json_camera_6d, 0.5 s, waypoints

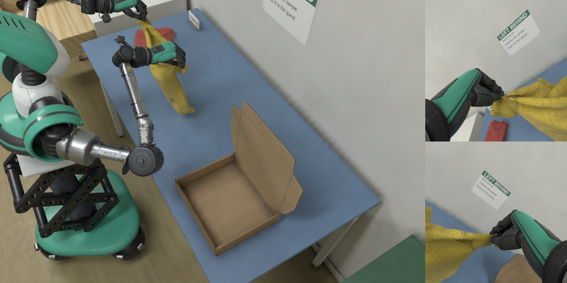R -123 -283 1235, 44 30 85, 74 -65 -15, 0, tips 14 41 125, 23 53 126, 3 53 126, -12 47 122, -28 49 109. L -278 -497 1397, 44 31 84, -75 65 15, 0, tips 14 -45 124, 26 -47 124, 3 -53 126, -13 -47 122, -27 -49 109. Base. Camera 1194, 1 -60 -80
{"right": {"position": [-0.123, -0.283, 1.235], "rotation": [-0.505, -0.698, 0.508, 0.744, -0.650, -0.154], "gripper": 0.000, "thumb": [0.014, 0.041, 0.125], "index": [0.023, 0.053, 0.126], "middle": [0.003, 0.053, 0.126], "ring": [-0.012, 0.047, 0.122], "little": [-0.028, 0.049, 0.109]}, "left": {"position": [-0.278, -0.497, 1.397], "rotation": [0.498, 0.699, -0.513, -0.748, 0.646, 0.153], "gripper": 0.000, "thumb": [0.014, -0.045, 0.124], "index": [0.026, -0.047, 0.124], "middle": [0.003, -0.053, 0.126], "ring": [-0.013, -0.047, 0.122], "little": [-0.027, -0.049, 0.109]}, "base": [0.000, 0.000, 0.000]}

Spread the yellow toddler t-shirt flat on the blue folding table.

{"right": {"position": [-0.128, -0.299, 1.204], "rotation": [-0.506, -0.695, 0.512, 0.720, -0.666, -0.192], "gripper": 0.000, "thumb": [0.019, 0.070, 0.110], "index": [0.019, 0.034, 0.118], "middle": [0.004, 0.043, 0.121], "ring": [-0.012, 0.047, 0.122], "little": [-0.028, 0.049, 0.109]}, "left": {"position": [-0.287, -0.515, 1.368], "rotation": [0.498, 0.697, -0.515, -0.725, 0.661, 0.193], "gripper": 0.000, "thumb": [0.018, -0.073, 0.111], "index": [0.020, -0.036, 0.119], "middle": [0.005, -0.042, 0.121], "ring": [-0.013, -0.048, 0.122], "little": [-0.027, -0.049, 0.109]}, "base": [0.000, 0.000, 0.000]}
